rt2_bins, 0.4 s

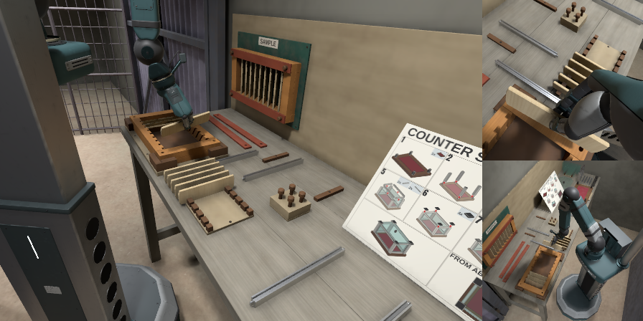R 186 -335 150, 59 3 -81, -63 -60 -49, 2, tips 15 37 124, 21 54 126, 4 55 125. Base. Camera -636 -565 482, 87 5 -49, 8 -100 3

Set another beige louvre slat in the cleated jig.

0 192 164 129 142 115 130 255 128 128 128 128 128 128 128 128 128 128 128 128
